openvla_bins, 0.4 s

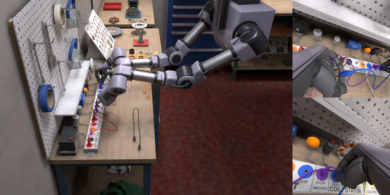R -273 -101 1838, -9 82 57, -93 -27 24, 2, tips 15 38 124, 21 55 126, 5 55 125, -12 43 56, -28 40 50. L -196 -13 1589, 13 0 99, 84 -53 -11, 1, tips 15 -34 108, 22 -55 110, 5 -45 63, -12 -43 56, -28 -40 51. Base. Camera 1000, 0 -83 -56

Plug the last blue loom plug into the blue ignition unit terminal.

126 125 125 128 128 128 0 128 128 128 128 128 128 128 128 128 128 128 128 128 128 128 128 128 128 128 128 128 0 128 128 128 128 128 128 128 128 128 128 128 128 128 128 128 128 128 128
